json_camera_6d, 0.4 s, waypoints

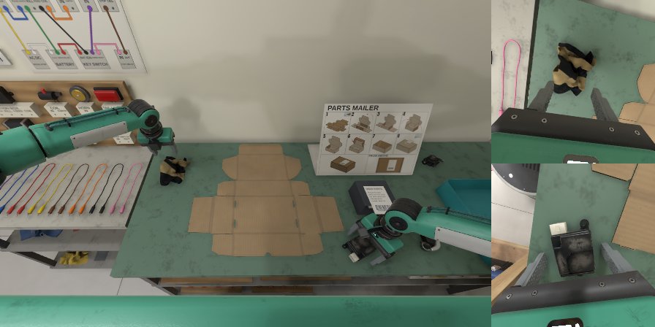R 392 279 703, -12 68 72, -43 -69 58, 96. L -312 -45 814, -1 50 86, 100 -4 4, 66. Base. Head 0 50. Camera 739, 0 -64 -77
{"right": {"position": [0.392, 0.279, 0.703], "rotation": [-0.895, 0.238, -0.377, -0.429, -0.690, 0.582], "gripper": 0.096}, "left": {"position": [-0.312, -0.045, 0.814], "rotation": [-0.053, -0.864, 0.501, 0.999, -0.040, 0.037], "gripper": 0.066}, "base": [0.000, 0.000, 0.000], "head": [0.001, 0.873]}

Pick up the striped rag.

{"right": {"position": [0.393, 0.278, 0.702], "rotation": [-0.892, 0.244, -0.379, -0.434, -0.693, 0.575], "gripper": 0.048}, "left": {"position": [-0.312, -0.044, 0.813], "rotation": [-0.053, -0.864, 0.501, 0.999, -0.040, 0.036], "gripper": 0.066}, "base": [0.000, 0.000, 0.000], "head": [0.001, 0.873]}
